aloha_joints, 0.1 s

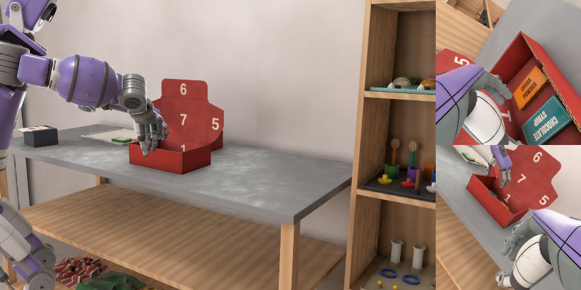R joints 75 96 -64 97 139 -56 -76, 404 -401 153, 9 15 -99, 52 84 17, 24, tips 15 27 124, 24 67 125, 6 66 125, -10 41 66. L joints 78 30 -65 116 27 -80 18, 512 22 107, 30 25 -92, -68 73 -2, 71, tips 15 -4 125, 24 -90 126, 6 -89 125, -10 -40 66. Torso joints 439. Base. Camera 167 -1618 433, 34 92 -21, 94 -34 1
[1.356, 0.515, -1.136, 2.027, 0.474, -1.395, 0.317, 0.74, 0.015, -0.004, 0.125, 0.024, -0.090, 0.126, 0.006, -0.089, 0.125, -0.010, -0.040, 0.066, 1.304, 1.677, -1.112, 1.700, 2.429, -0.975, -1.334, 0.25, 0.015, 0.027, 0.124, 0.024, 0.067, 0.125, 0.006, 0.066, 0.125, -0.010, 0.041, 0.066, 0.439, 0.000, 0.000, 0.000]

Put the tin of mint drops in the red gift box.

[1.350, 0.647, -1.002, 2.151, 0.726, -1.413, 0.327, 0.74, 0.015, -0.003, 0.125, 0.024, -0.090, 0.126, 0.006, -0.089, 0.125, -0.010, -0.041, 0.065, 1.304, 1.679, -1.111, 1.705, 2.427, -0.973, -1.331, 0.24, 0.015, 0.027, 0.124, 0.024, 0.067, 0.125, 0.006, 0.066, 0.125, -0.010, 0.041, 0.066, 0.439, 0.000, 0.000, 0.000]
